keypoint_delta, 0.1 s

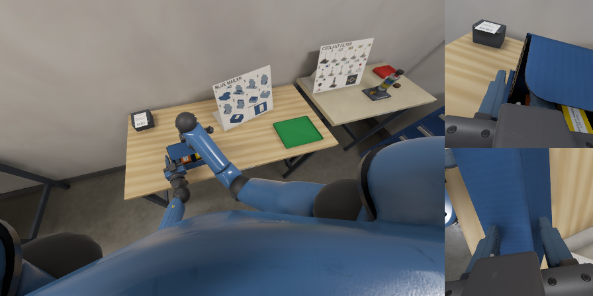R -148 632 393, -9 97 22, -34 -24 91, 56. L -265 693 346, -39 14 91, 91 -4 40, 36. Base. Head -10 60. Camera 826, 0 87 50, 100 0 0

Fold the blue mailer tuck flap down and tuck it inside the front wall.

R501502501498499505501501497 L500500492506501502497500499 B500500500 E501500
